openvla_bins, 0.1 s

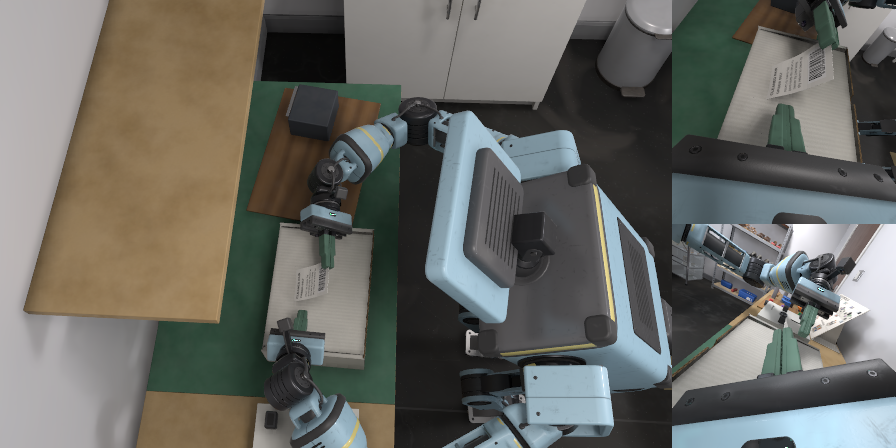R -18 85 1366, 4 92 -39, -80 -21 -57, 0. L -72 199 1342, 7 -49 87, 100 9 -4, 0. Base. Camera 1465, -4 -42 -91

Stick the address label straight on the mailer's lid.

130 131 133 127 137 123 7 126 123 133 127 130 127 9 128 128 128
